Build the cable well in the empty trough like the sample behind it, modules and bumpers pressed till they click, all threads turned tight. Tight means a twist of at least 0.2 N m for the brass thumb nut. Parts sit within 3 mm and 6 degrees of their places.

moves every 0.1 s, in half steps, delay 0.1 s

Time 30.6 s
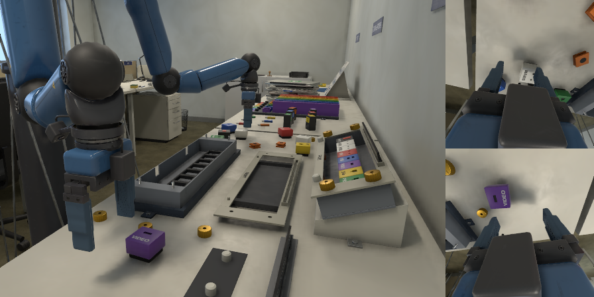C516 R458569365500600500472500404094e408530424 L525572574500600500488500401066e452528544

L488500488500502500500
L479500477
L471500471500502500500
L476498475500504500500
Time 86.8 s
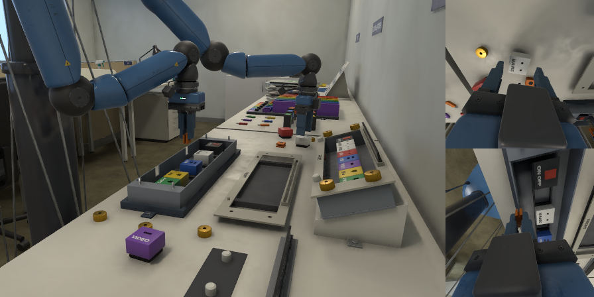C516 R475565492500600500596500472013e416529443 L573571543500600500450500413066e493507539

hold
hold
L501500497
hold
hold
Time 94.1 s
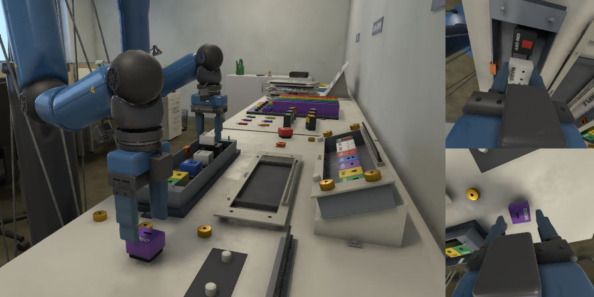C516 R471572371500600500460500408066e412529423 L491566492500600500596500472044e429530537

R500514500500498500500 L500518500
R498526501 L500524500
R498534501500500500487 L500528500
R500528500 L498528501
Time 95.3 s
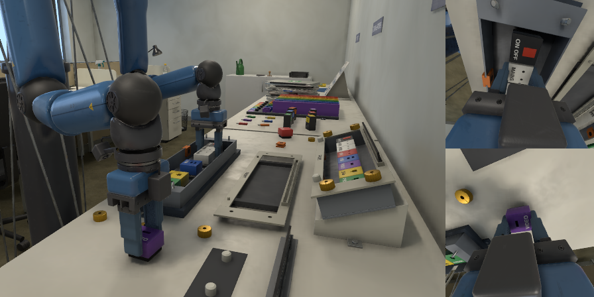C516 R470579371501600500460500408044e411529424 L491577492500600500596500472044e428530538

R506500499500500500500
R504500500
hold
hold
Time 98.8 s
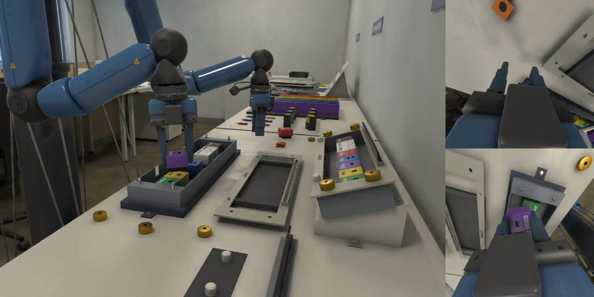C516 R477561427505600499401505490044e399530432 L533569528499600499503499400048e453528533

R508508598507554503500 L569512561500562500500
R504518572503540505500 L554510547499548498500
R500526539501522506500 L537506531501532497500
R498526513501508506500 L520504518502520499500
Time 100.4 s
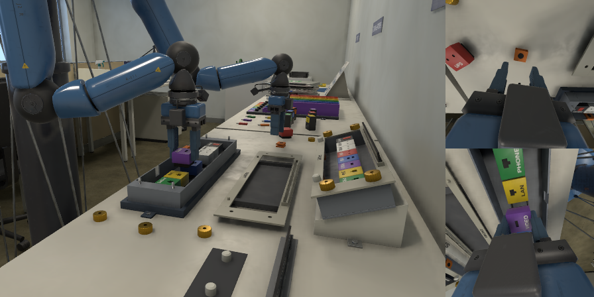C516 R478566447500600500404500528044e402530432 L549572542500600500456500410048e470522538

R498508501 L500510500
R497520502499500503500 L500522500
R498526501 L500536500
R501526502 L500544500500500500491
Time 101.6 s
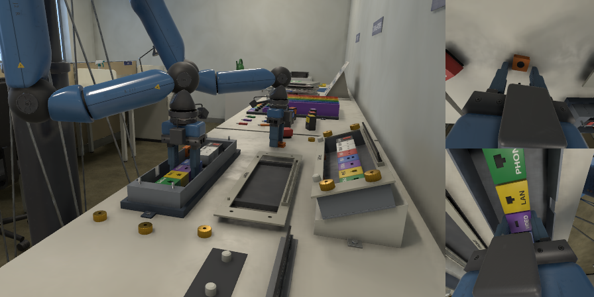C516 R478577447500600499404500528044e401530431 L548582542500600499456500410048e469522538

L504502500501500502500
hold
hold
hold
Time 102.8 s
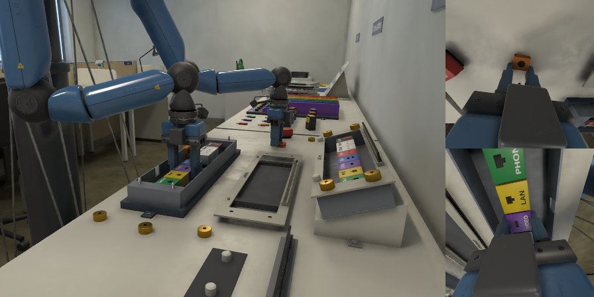C516 R478577447500600499404500528044e401530431 L549582543500600500456500410029e470522538

R497508502
R497500502501500502513 L503504501
hold
hold
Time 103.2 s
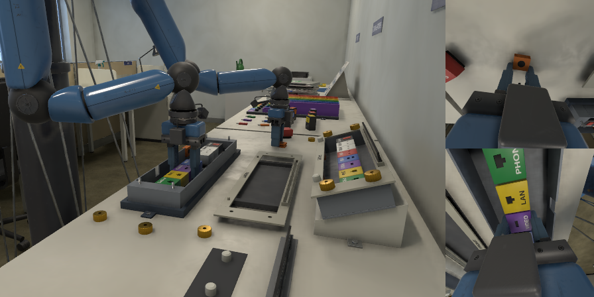C516 R478577447500600500404500528044e400531431 L549582543500600500456500410029e470522538

hold
hold
R500498500
R500496500
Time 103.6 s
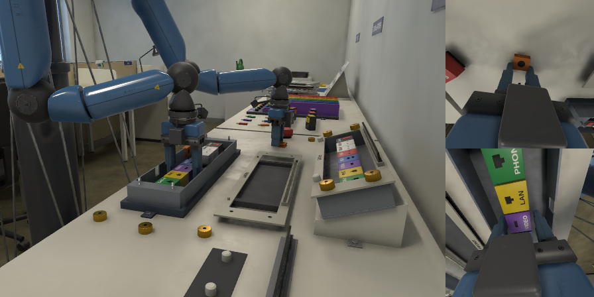C516 R477577447500600500404500528057e400530431 L549583543500600500456500410029e470522538

R500488500 L500494500
R501476502500500500477 L500478500
R504452502502498499500 L500452500
R508434505505490497500 L496434493497506499500
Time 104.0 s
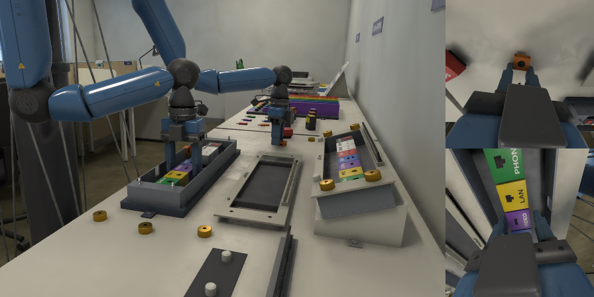C516 R477574447500600500404500528057e401530431 L549580543500600500456500410029e470522538

R522444517516462492500 L476442461488524503500
R539462530529434487500 L454460427475544506500
R549472538533424478500 L440476405467556504500
R552476539534422470500 L434486395462564499500
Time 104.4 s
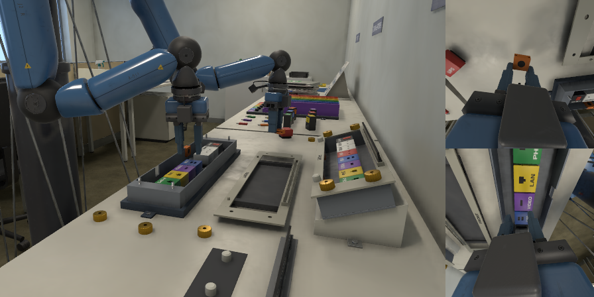C516 R481563450503599510400502508034e405530432 L546569537498600494445494417029e467523537

R550478540530422465500 L430492392459564494500
R550476540530424461500 L430492392457564491500
R549474538529428455500 L430490392455562487500
R548476537526432450500 L432488391453560484500
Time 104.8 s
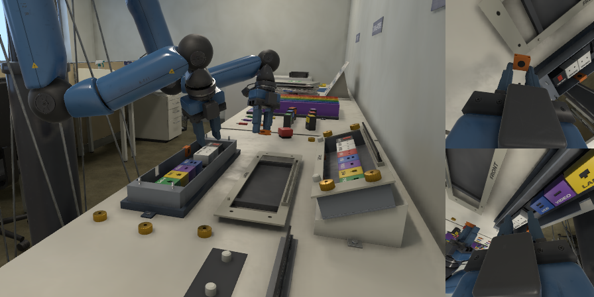C516 R494557460512590542421534449034e411530432 L530565511491593465411477462029e457527534

R543478532521442450500 L434488395455556480500
R535480528520454455500 L438490404457550479500
R524486521514468468500 L447490420462540479500
R516490511506480480500 L459492436470530481500
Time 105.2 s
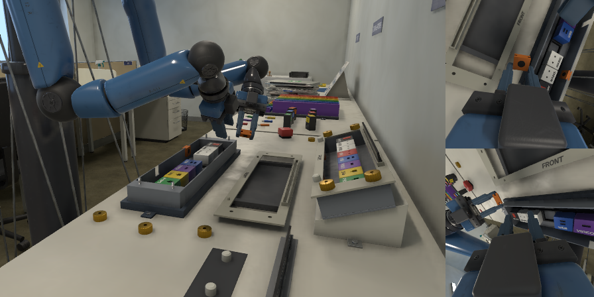C516 R503552468518575564467566432034e415529431 L515563488483580442401486510029e447529533

R508496505503492489500 L471496457478520487500
R501500502 L483498475487512494500
R498500501500500500500 L494498490
L499500498499500498500
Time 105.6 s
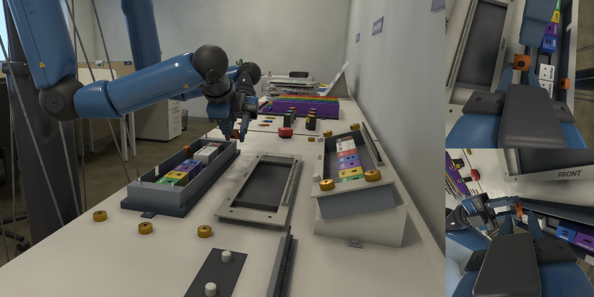C516 R506551469520571568480571432034e416529431 L509562478480571432404499527029e443530533

L500500500
L500500500500500500500
hold
hold
hold
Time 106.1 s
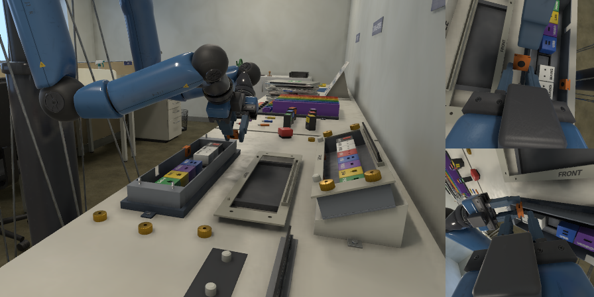C516 R506551469520571568480571432034e417529431 L508562478480571432404500528029e442530533

hold
L497498499
hold
L497498499
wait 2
R500506504
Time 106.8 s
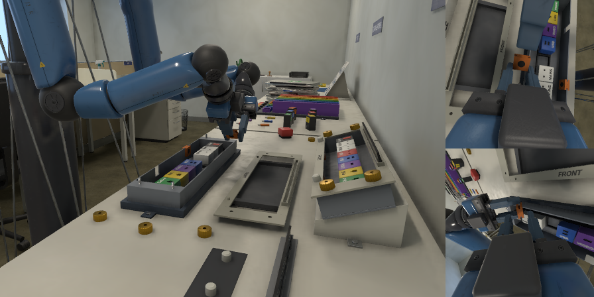C516 R506551469520571568480571432034e416529431 L508561478480571432404500528029e442530533

R503512510
R506520517
R507524524500500500492
R505522520
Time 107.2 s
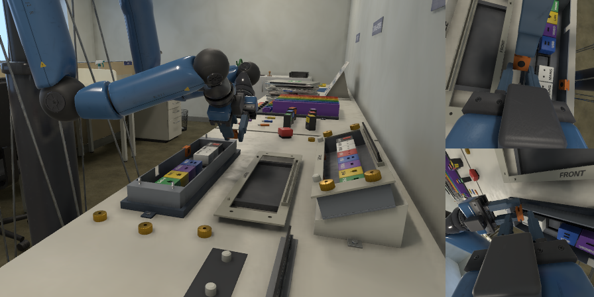C516 R506553471520571568480571432034e417529432 L508561478480571432404500528029e442530533

R504514514
hold
R501500502
R500500500500500500484
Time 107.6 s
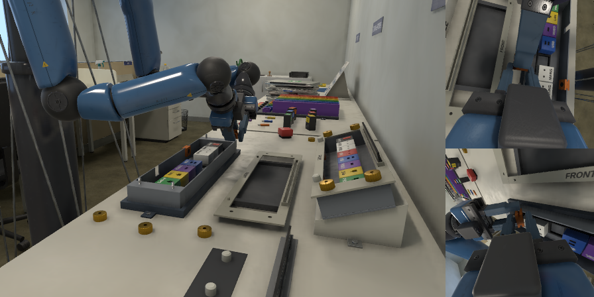C516 R507557475519571568480570432026e417529432 L508561478480571432404500528029e442530533

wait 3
R500500500500500500496
hold
hold
L500500500500500500513
hold
hold
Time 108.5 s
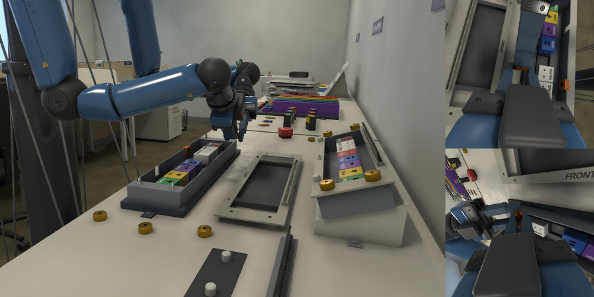C516 R507557475519571568480571432013e417529432 L508561478480571432404500528029e442530533

hold
hold
hold
R497494495 L501494506
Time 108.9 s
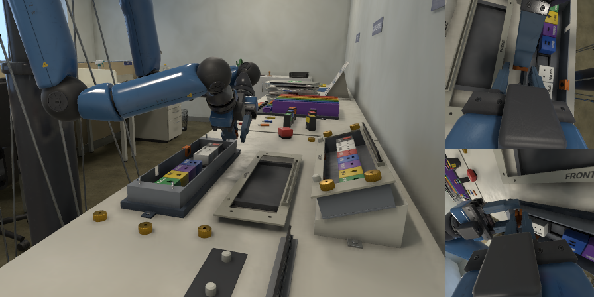C516 R507557475519571568480570432013e417529432 L508561478480571432404500528042e442530533

R496486486 L504484514
R490478476498496497500 L509478527
R478474467491490494500 L517474544504498500500
R460482461479476485500 L530482566513496502524
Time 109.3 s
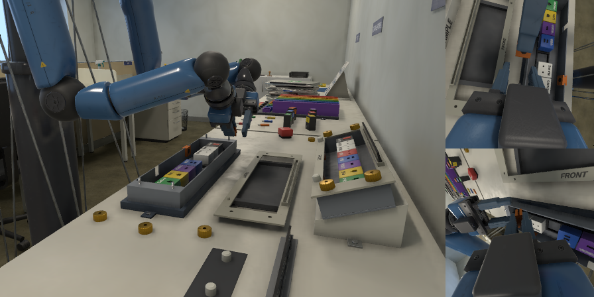C516 R506554471519572567483570430013e416529432 L510558482480571433404500527042e443530533

R442502462463456473500 L547504586521492504500
R427516465453440468500 L558518600526486501500
R419520462449430470500 L564522611528482497500
R417520459448424475500 L568524616530482496500
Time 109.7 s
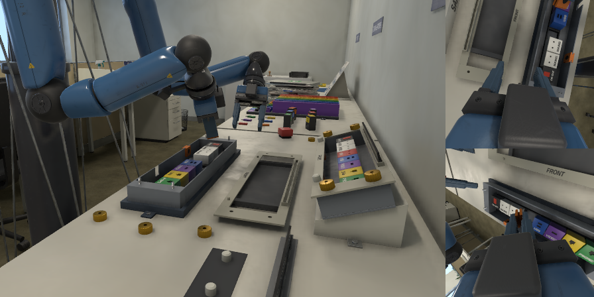C516 R492554462514585550524546415013e409530432 L521559502485581443402495519066e450528535

R417518459450422479500 L569524617531482498500
R417518459451420485500 L567522619532484502500
R417518459453418491500 L566522617533486504500
R426516463460424496500 L566522617533486504500
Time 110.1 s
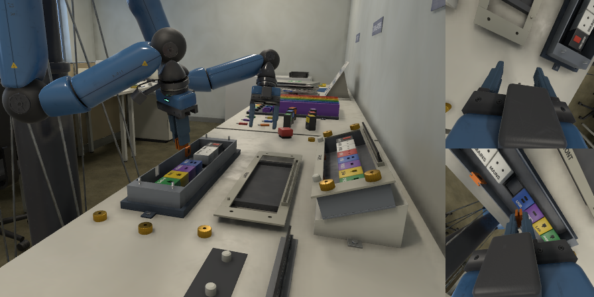C516 R473558453506598521576509435013e397530431 L536564528491592461400492505066e461525539

R436516468467434499500 L567522619531484500500
R456520477478456502500 L567520618530482496500
R479526489489480504500 L567520618532482495500
R495522499496494505500 L563518609529484494500
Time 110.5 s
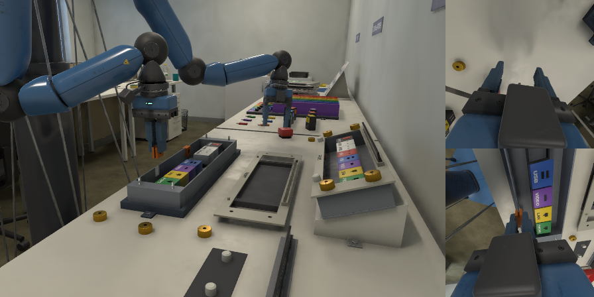C516 R461563447502600501596499471013e387529428 L550568554495598482401493490066e474519545

R501510502 L557516594525486494500
L543512572520488495500
L526508547514492496500
L513504525508496498500
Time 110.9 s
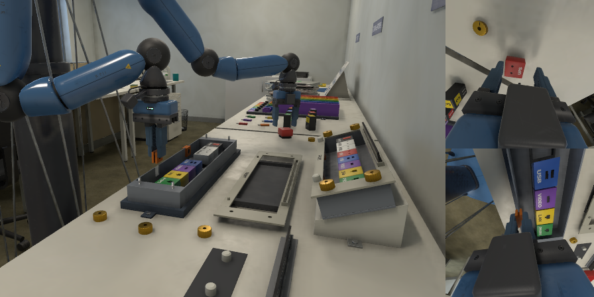C516 R462565447500600500596500472013e387529428 L560571572498600497402498480066e484512551

hold
hold
hold
hold
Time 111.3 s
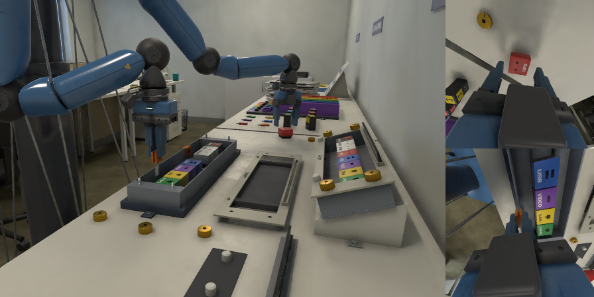C516 R461565447500600500596500472013e387529428 L562572575499600500402499478066e486511552

hold
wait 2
R498506492 L500506500500502500500
R495512484 L501514502
R497512490 L501524502500502500500
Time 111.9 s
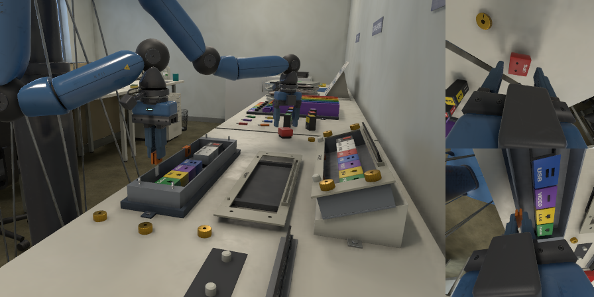C516 R461566446500600500596500472013e387529428 L562573575499600500402499479066e486511552

R500510500498500501500 L501532502499502498487
R502508503 L500528500
R502508503 L500518500500500500460
R498508501 L500510500502500499460
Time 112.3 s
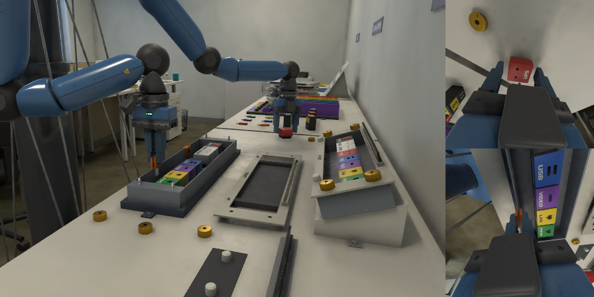C516 R461568445500600500596500472013e386529428 L562579575500600499402500480066e486510552

R497506499 L500502500502500499460
L499498498500500500460
L500498500500500500490
L500500500500500500490
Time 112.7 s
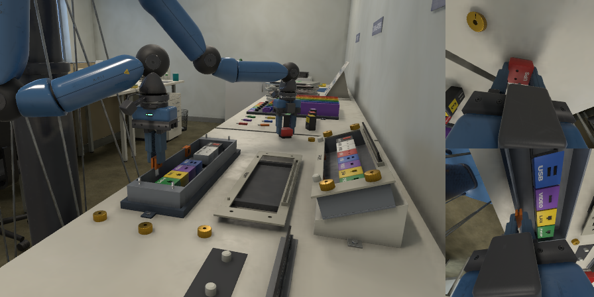C516 R461568445500600499596500472013e386529428 L562580575500600500402500480044e486510552

L500500500500500500490
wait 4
R497500499
R497494499
R499494498
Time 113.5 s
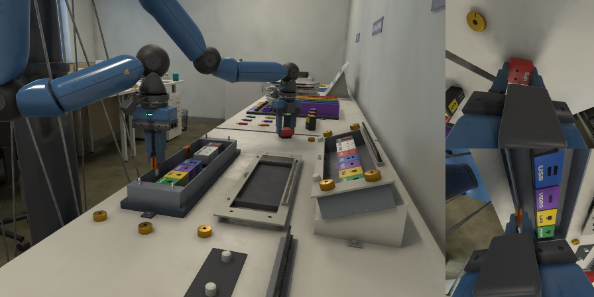C516 R461568445500600499596500472013e386529428 L562580575500600500402500480044e486510552

L500498500
R500502500
R500506500
R499506498
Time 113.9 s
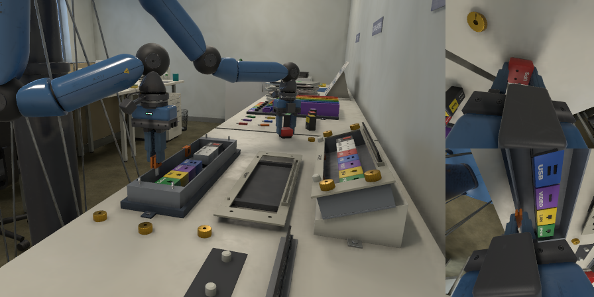C516 R461568445500600500596500472013e386529428 L562580575500600500402500480044e486510552

R499506498
hold
hold
R500500500
R500496500
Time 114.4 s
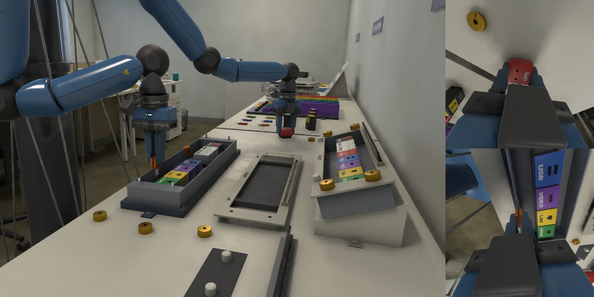C516 R461568445500600499596500472013e386529428 L562580575500600500402500480044e486510552

R500494500
hold
R498502501
R498506501
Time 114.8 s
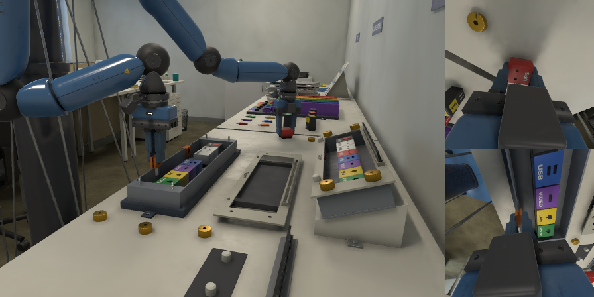C516 R461568445500600500596500472013e386529428 L562580575500600500402500480044e486510552

R500506500
R500506500
R500508500
hold
hold
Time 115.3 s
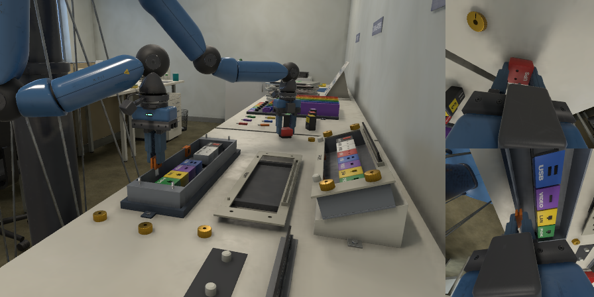C516 R461568445500600499596500472013e386529428 L562580575500600500402500480044e486510552

R500494500
R500482500
R502480503
R502486508
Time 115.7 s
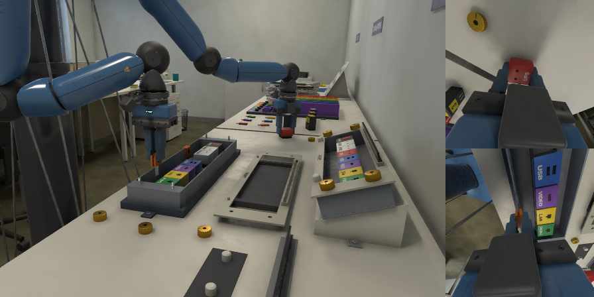C516 R461566445500600500596500472013e386529428 L562580575500600500402500480044e486510552

hold
hold
hold
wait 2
R497506495
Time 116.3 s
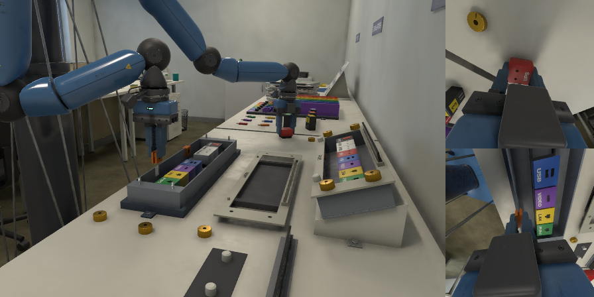C516 R461565446500600500596500472013e387529428 L562580575500600500402500480044e486510552

R496512489502502499500
R498512492
R500510500500500500500
R500510504
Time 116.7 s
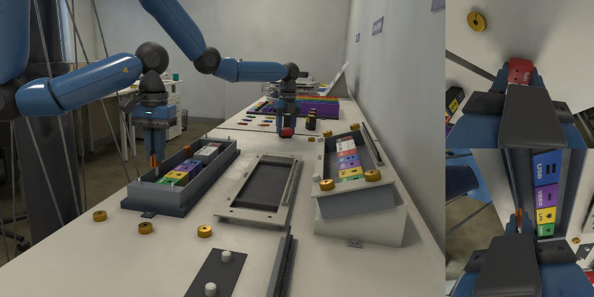C516 R461567445500600500596500471013e386529428 L562580575500600500402500480044e486510552

R500508504
R498506501
R500508500
hold
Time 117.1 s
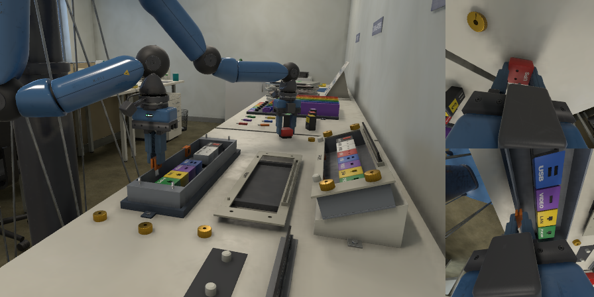C516 R461569446500600500596500471013e385529428 L562580575500600500402500480044e486510552

hold
hold
R500508500
R499518498
R497524499
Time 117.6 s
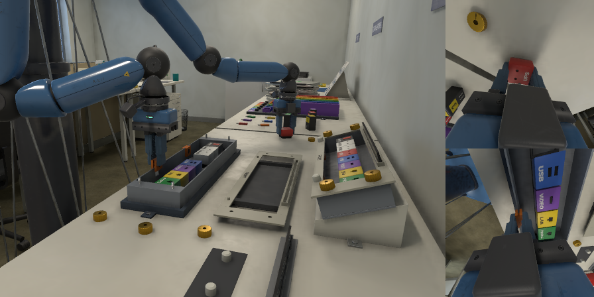C516 R461570446500600500596500471013e385529428 L562580575500600500402500480044e486510552

R498522501500500500510
R500512500
hold
hold
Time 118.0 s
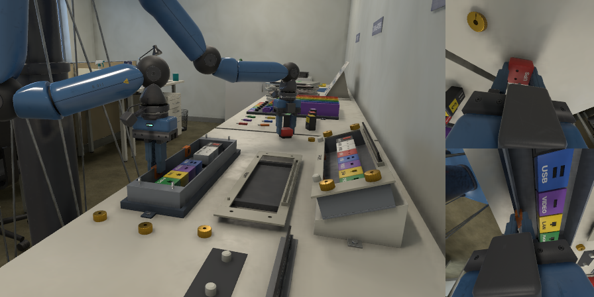C516 R461574446500600500596500471013e384529428 L562580575500600500402500480044e486510552

hold
hold
R500496500 L500496500
R500486500 L500486500
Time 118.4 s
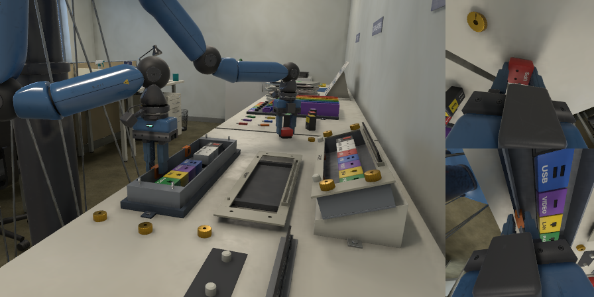C516 R461575446500600500596500471023e384529428 L562580575500600500402500480044e486510552

R502474499500502500537 L499472498
R513460487500512500500 L496448498
R530454472500526500500 L491430489
R556472450500546500500 L469444456500506500500
